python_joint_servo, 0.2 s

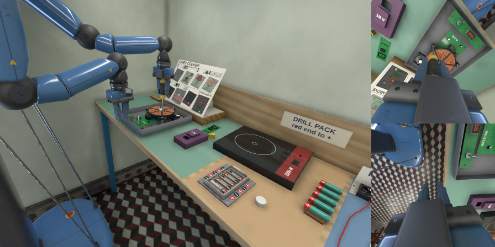R joints -16 -12 117 0 -105 -82, 351 -138 971, 0 0 -100, 99 15 0, 24. L joints -32 44 52 0 -96 -121, 588 -98 1043, 0 1 -100, -46 89 1, 30. Torso joints 845. Base. Camera 80 -839 1295, 61 67 -43, 76 -65 7
right.servo_j([-0.282, -0.202, 2.043, -0.002, -1.837, -1.436])
right.gripper.move(0.024)
left.servo_j([-0.555, 0.765, 0.903, -0.005, -1.673, -2.104])
left.gripper.move(0.030)
torso.move(0.845)
base.move(0.000, 0.000, 0.000)

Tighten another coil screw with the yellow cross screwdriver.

right.servo_j([-0.282, -0.201, 2.041, -0.002, -1.837, -1.436])
left.servo_j([-0.551, 0.768, 0.898, -0.001, -1.673, -1.623])
left.gripper.move(0.000)
